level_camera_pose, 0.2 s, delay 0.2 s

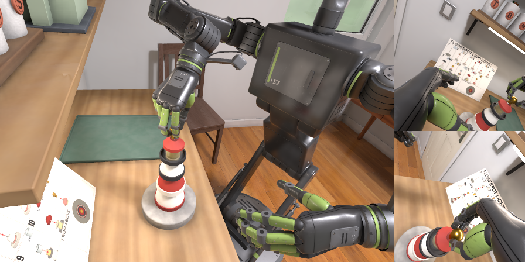R -12 322 433, -3 100 0, -46 -1 -89, 18, tips 15 27 124, 25 58 126, 6 62 125, -10 43 56, -22 41 51. L 160 319 248, -59 37 71, 77 0 64, 96, tips 15 12 123, 21 -106 124, 4 -106 125, -13 -107 122, -28 -104 102. Base. Camera 625, 7 59 80, 99 -12 0
R497580358497600500454499411018t500500500i500500500m500500500r500500500l500500500 L540580312441537571577500564096t500500500i500500500m500500500r500500500l500500500 B500500500

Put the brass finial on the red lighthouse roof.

R497581358498600501420499440003t501512497i499496499m500494499l501499501 L540580312441538571577500564096
